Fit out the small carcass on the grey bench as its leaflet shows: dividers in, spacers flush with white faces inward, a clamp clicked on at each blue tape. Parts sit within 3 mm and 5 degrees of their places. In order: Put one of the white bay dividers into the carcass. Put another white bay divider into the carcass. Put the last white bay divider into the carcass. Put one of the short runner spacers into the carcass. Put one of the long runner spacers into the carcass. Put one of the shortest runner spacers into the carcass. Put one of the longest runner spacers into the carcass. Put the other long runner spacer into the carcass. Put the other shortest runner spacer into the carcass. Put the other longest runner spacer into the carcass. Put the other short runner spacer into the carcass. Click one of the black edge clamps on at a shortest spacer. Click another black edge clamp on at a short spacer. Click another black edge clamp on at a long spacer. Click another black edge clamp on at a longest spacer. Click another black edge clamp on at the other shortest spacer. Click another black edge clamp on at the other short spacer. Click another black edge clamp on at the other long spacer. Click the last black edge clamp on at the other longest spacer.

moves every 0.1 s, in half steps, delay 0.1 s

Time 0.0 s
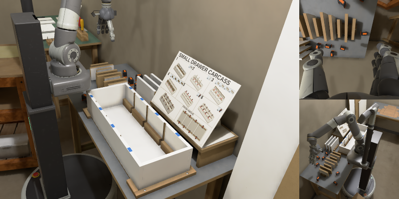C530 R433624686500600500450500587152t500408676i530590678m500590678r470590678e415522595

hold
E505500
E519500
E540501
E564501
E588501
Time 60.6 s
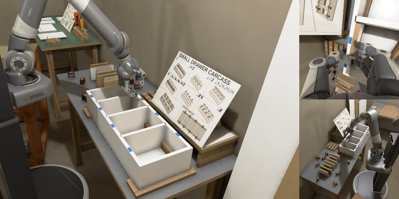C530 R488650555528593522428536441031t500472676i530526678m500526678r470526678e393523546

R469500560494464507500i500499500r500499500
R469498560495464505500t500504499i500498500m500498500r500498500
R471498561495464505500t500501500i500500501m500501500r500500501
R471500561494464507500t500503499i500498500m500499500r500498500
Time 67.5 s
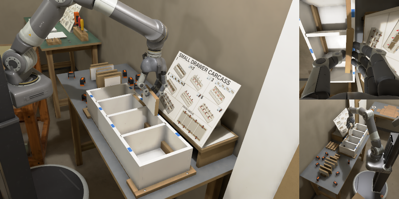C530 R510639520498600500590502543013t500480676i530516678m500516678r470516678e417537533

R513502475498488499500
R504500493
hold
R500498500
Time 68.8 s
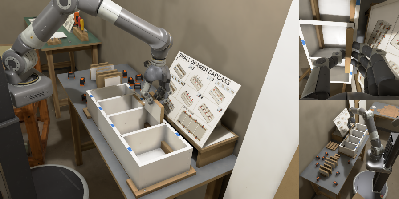C530 R513644514497600501586501551014t500479676i530516678m500516678r470516678e423543528

R498522506497500497500
R500534506497500497500t500507498m500497499
R501544502
R504548501501500498500
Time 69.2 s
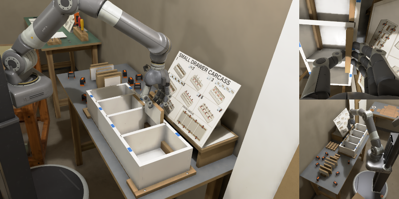C530 R513650515499600500586501551014t500479676i530516678m500516678r470516678e423543529

R501542502
R499528502
R500518500501500496500
R498512499507500488500
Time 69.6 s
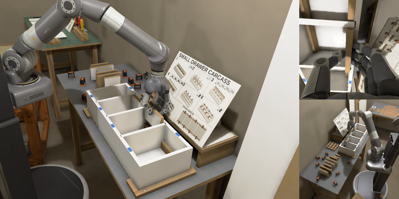C530 R514659515500600500586500551014t500479676i530516678m500516678r470516678e426546528

R496506499514500477500
R495504497516500471500
R495506497516500471500
R495506497518500472500
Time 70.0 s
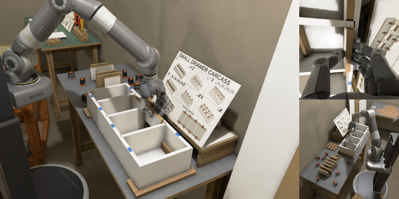C530 R513661515517598509585481550014t500478677i530516678m500516678r470515678e420541523

R497506497518500472500
R497508497518500472500
R496508499518500472500
R496510499518500472500
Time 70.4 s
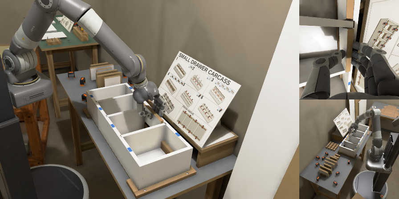C530 R513662514537590521578457546016t500478677i530517678m500517678r470517678e412537513

R496512499518500472500e467520408
R497512497517498474500i500496498m500497499r500495498e466530402
R498514499515498475500t500507498i500497499m500498500r500496499e465544391
R500510500511500482500t500503499i500499500m500499500r500498500e471540416
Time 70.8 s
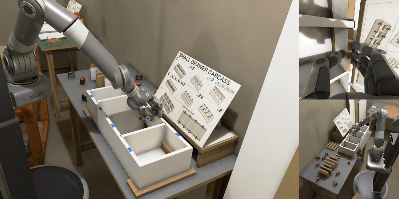C530 R512663514554578531567437540017t500477677i530517678m500517678r470517678e404540494

Rt500499500i500500501m500500499r500501500
R503504503t500498500i500502500m500502500r500502500
Rt500497500i500503500m500503500r500503500
R502502501t500496500i500504500m500505500r500505500
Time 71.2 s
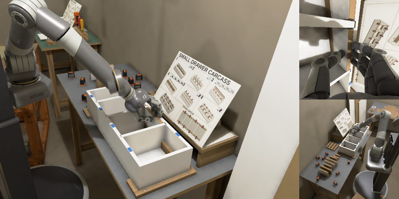C530 R512664514558574534564433537020t500475677i530518678m500518678r470518678e400545484

Rt500493499i500508500m500508500r500508500
hold
Rt500498499
Rt500502500
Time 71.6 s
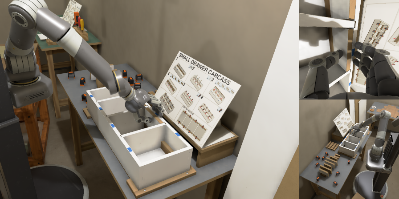C530 R512664514558574534564433537033t500469676i530525678m500525678r470525678e400545484

R499490502497500505500t500503500
R498476501493500512500
R499466504489500520500
R501458502487500524500
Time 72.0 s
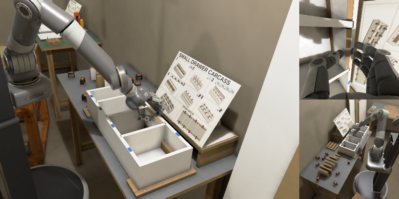C530 R511661514554578531568438540032t500471676i530526678m500526678r470526679e402541492

R501454504485502525500e512466594
R489458520485508525500e501470587
R478464542488516522500t500504500i500496500m500496500r500496500e494470592
R467476568491524516500t500504499i500498499m500498499r500497499
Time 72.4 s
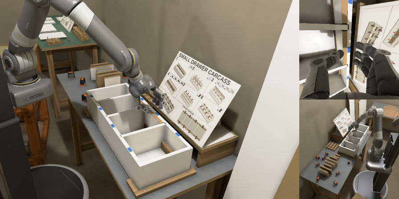C530 R510652517540589521579455542031t500472676i530526678m500526678r470526679e404532513

R457490584494530513500t500503500i500496500m500496500r500496500
R454496585495532511500t500503499i500499500m500498500r500498500
R455496583495530511500t500501500i500498500r500499500
R455498583497530512500i500499500
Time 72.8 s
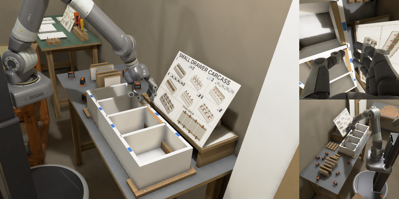C530 R501650534535593510590464524024t500476676i530523678m500523678r470522678e399526531

R455502583497530510500
R456502588497532510500
R453502591499534512500
R452504593501534513500
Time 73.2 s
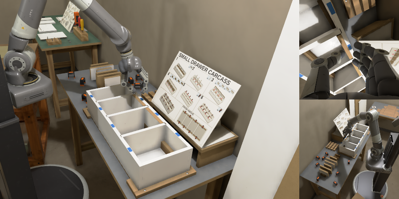C530 R491650553529596501596471502023t500476676i530522678m500522678r470522678e393523544

R452504593501534511500
R453504591501534511500
R453504591501534511500
R453506591503534511500
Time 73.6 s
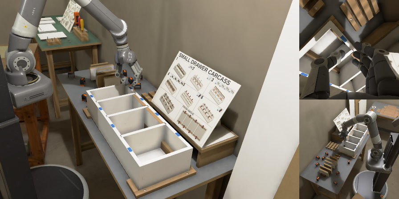C530 R480651574521598495595479476023t500476676i530522678m500522678r470522678e390523554

R453506591505534512500
R453508591505534512500
R453508591506534510500
R453512591506532510500
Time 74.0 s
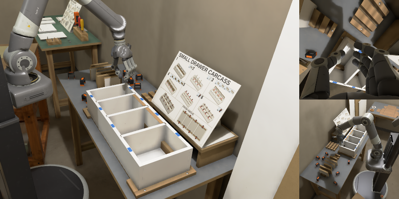C530 R469652594511599494586487451023t500476676i530522678m500522678r470522678e389525563

R453512591506532508500
R451516588508534508500
R454520587508534508500
R454526587508532508500
